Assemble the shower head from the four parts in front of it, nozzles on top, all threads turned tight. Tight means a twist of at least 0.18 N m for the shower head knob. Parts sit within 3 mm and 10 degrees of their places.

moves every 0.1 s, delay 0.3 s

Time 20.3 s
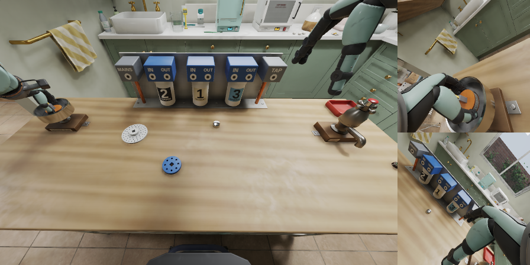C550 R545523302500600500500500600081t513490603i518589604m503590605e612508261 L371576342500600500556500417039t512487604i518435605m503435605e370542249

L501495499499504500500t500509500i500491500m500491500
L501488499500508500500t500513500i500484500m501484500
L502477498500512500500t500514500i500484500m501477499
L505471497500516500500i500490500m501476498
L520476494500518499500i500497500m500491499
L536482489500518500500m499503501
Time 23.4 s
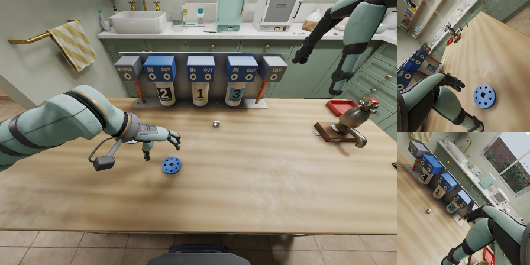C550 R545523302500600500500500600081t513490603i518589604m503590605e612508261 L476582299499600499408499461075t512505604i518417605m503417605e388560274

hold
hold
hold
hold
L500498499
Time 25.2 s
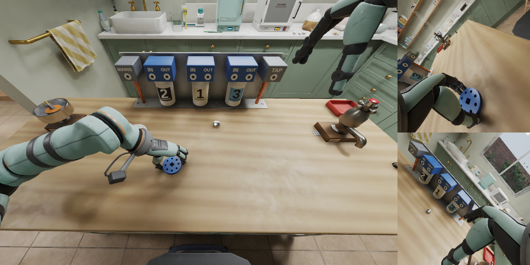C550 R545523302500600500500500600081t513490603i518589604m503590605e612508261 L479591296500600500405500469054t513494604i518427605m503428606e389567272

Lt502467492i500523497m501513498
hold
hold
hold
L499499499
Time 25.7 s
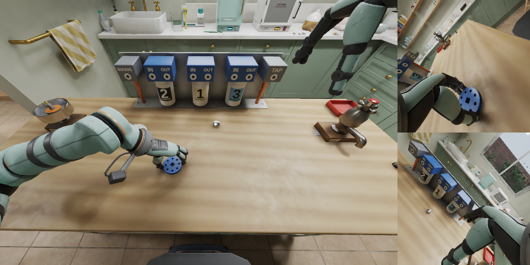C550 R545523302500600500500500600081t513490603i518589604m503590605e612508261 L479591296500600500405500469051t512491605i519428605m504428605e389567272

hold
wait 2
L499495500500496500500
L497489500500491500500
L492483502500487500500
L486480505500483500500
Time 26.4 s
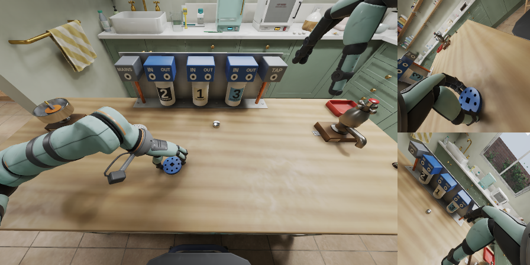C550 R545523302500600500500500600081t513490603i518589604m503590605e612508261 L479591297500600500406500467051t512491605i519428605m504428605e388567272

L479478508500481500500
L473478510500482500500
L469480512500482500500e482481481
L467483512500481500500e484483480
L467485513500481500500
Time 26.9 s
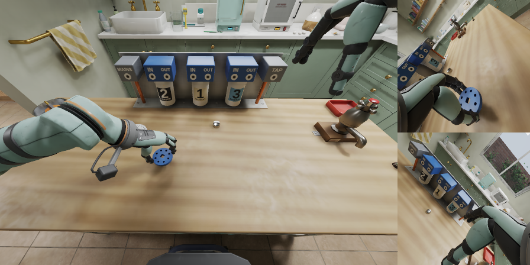C550 R545523302500600500499500600081t513490603i518589604m503590605e612508261 L469581300500600500420500440051t512491605i519428605m504428605e382555268

L467486513500482500500t504467491i498523496
L466487513500482501500
L466488513500481501500
L466488513500481500500
L466489513500481500500
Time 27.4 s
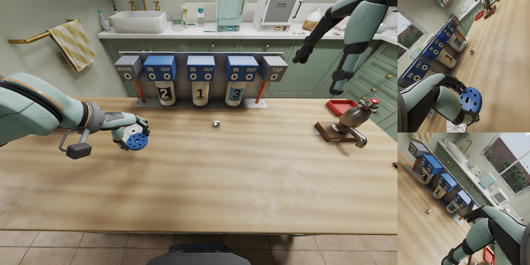C550 R545523302500600500499500600081t513490603i518589604m503590605e612508261 L451573308500600500446500416051t513491604i518428605m504428605e373544255

L465490513501481501500
L465490514501482501500
L466490514500482501500
L466491513500481501500
L466491513500481500500
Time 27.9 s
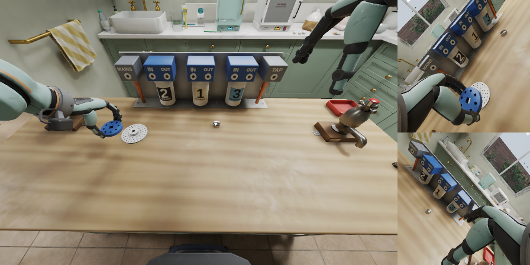C550 R545523302500600500499500600081t513490603i518589604m503590605e612508261 L432568316501600500479500402051t514491604i518428605m504429605e370536245

L465492513500482500500t501467492
L465492513501482501500
L466492513501481501500
L466493513500481501500
L465494514500481501500
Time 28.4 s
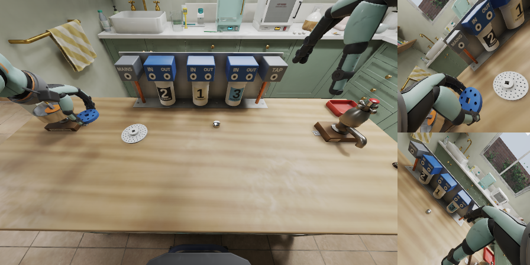C550 R545523302500600500499500600081t513490603i518589604m503590605e612508261 L413564324501600500514500401051t513492604i518428605m504429605e370532242

L465494514500481501500
L466494514500482501500
L466495514501482501500
L466495514501481501500
L466496513500481501500
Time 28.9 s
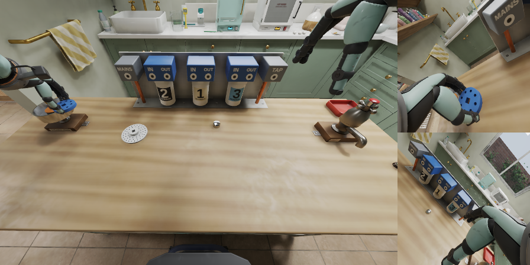C550 R545523302500600500500500600081t513490603i518589604m503590605e612508261 L393561332500600499548499412051t513492604i518428605m504429605e371533246

L468498513500482500500
L472499512501482501500
L478500509500482501500
L487501505500487501500
L495501502501493501500
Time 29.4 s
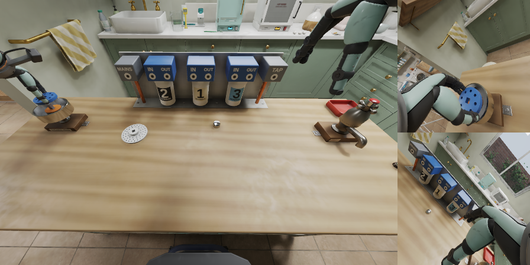C550 R545523302500600500500500600081t513490603i518589604m503590605e612508261 L375560339501600500575499434051t513492604i518428605m504429605e373536253

L499500500501497501500
hold
hold
hold
hold
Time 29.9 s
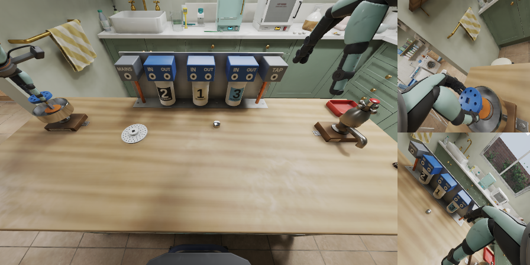C550 R545523302500600500500500600081t513490603i518589604m503590605e612508261 L371562341500600500584500445051t513492604i518428605m504429605e375537257

hold
hold
L501497499
hold
hold
L501498498
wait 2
L502500498
L503502497500502500500
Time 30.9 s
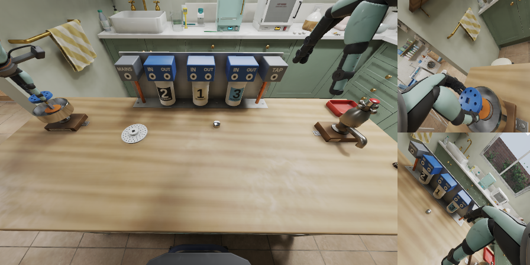C550 R545523302500600500500500600081t513490603i518589604m503590605e612508261 L371561341500600500584500445051t513492604i518428605m504429605e375537257

L502503497
L501504498
L500503498
L500503499
L501504499
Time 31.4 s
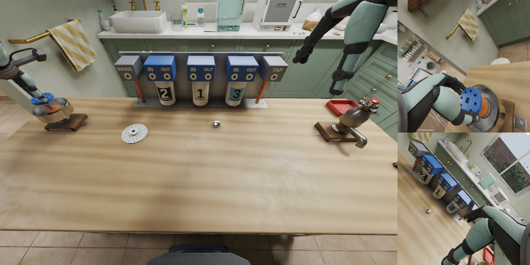C550 R545523302500600500500500600081t513490603i518589604m503590605e612508261 L371563340500600500583500443051t513492604i518428605m504429605e374538255

L501504499
L501503498
L501503498
L500503499
L500504499
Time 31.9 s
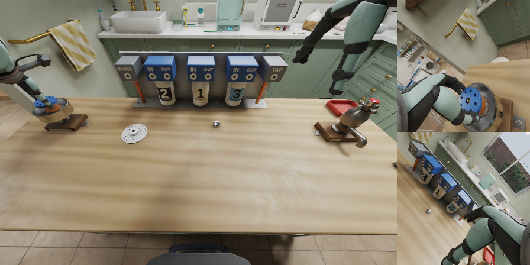C550 R545523302500600500500500600081t513490603i518589604m503590605e612508261 L371566340500600500583500444051t513492604i518428605m504429605e374538255

L501505499
L501504499
L501503498
L501503498
L501503499
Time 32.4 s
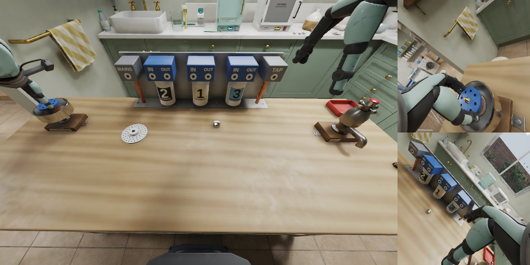C550 R545523302500600500500500600081t513490603i518589604m503590605e612508261 L371569340500600500583500444051t512491604i518428605m504429605e374539254

L501504499
L501504498
L501504498
L501506499
L501508499
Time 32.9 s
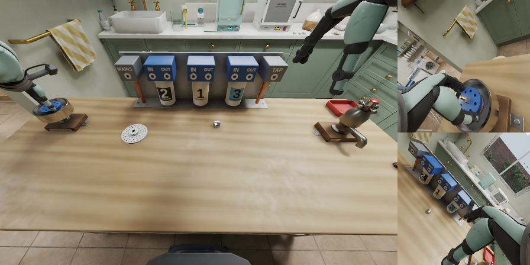C550 R545523302500600500500500600081t513490603i518589604m503590605e612508261 L371572340500600500583500444051t512491604i518428605m504428605e373540254

L501508499
Lt501467492i500523497m500513497
hold
hold
L501503499499500499500t500483498i500512499m500507499
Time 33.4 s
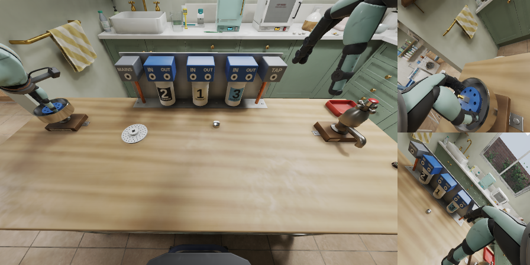C550 R545523302500600500499500600081t513490603i518589604m503590605e612508261 L371573341500600501583501444051t512491604i518428605m504428605e373541255

L501502499t501500500i499500500m500500501
Lt500501500i499499500m500499500
L500501499499501500500t500502500i500499500m500499500
L500499499t500502500i500499500m500498500
L500498499t500502500i500498500m500497500
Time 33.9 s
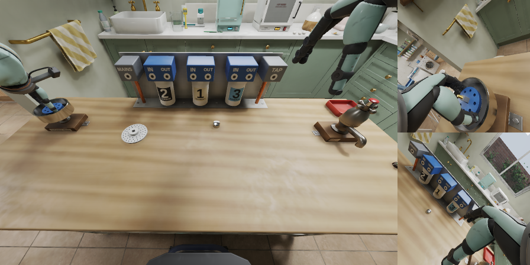C550 R545523302500600500500500600081t513490603i518589604m503590605e612508261 L371573341500600500583500444054t512493604i518425605m503427605e373541255

L500492499500503499500t500507500i500495500m500493500
L501485499500508499500t501505500m500492500
L503476498500513500500t501503500i500498500m500495500
L509469498500516500500t501500500i500502500m500501500
L524473497500517500500t500499500i500504500m500504500
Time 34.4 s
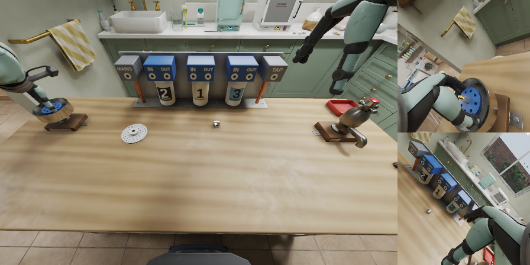C550 R545523302500600500500500600081t513490603i518589604m503590605e612508261 L372571340500600499579499439065t512498604i518421605m503421605e373540254

L539481496500517500500
L547492496500517500500t500499500
L550502495500517499500
L550509494500517499500
L549512493500517500500
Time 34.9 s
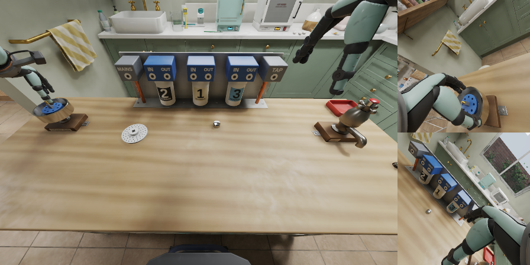C550 R545523302500600500500500600081t513490603i518589604m503590605e612508261 L386560339499600499556500417062t513498604i518424605m503423605e373537253

L548515493500517499500
L547517492499517499500
L547519491499518499500
L545521490500518499500
L543522489500517500500
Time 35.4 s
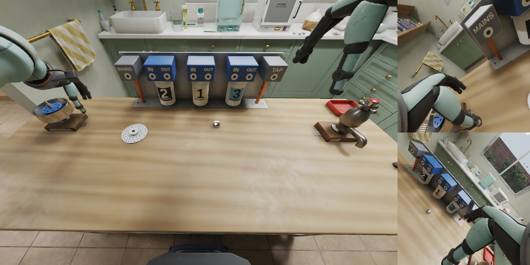C550 R545523302500600500500500600081t513490603i518589604m503590605e612508261 L413568336499600499527499404061t513498604i518424605m503423605e374541256

L542522488500517500500
L535520488500517499500
L526515489500516499500
L516510492500512499500
L509505495500507499500
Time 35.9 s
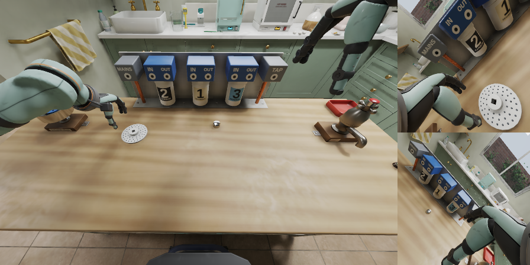C550 R545523302500600500500500600081t513490603i518589604m503590605e612508261 L435580331499600499494499400061t513498604i518424605m503423605e377549261

L504502497500503500500
hold
L500498499
hold
hold
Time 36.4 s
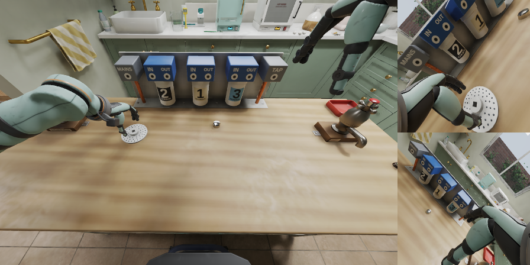C550 R545523302500600500500500600081t513490603i518589604m503590605e612508261 L440584329499600500482499402061t513498604i518424605m503423605e377552261

hold
hold
hold
L500499499
L499499499
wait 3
L501503499t500494500i500506500m500505500
L501507499501500499500
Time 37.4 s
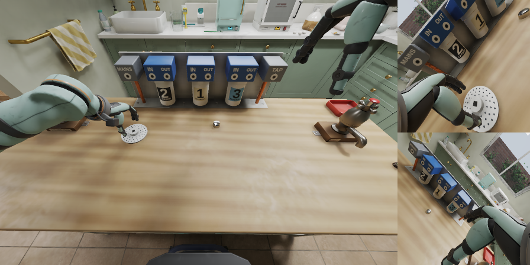C550 R545523302500600500500500600081t513490603i518589604m503590605e612508261 L440584329499600499482499402061t513498604i518424605m503423605e377552261

L501510498i500506500m500505500
L500511498t500495500i500505500m500505500
L500508499t500495500i500505500m500505500
L500505499t500495500i500505500m500505500
Lt500496500i500505500m500505500
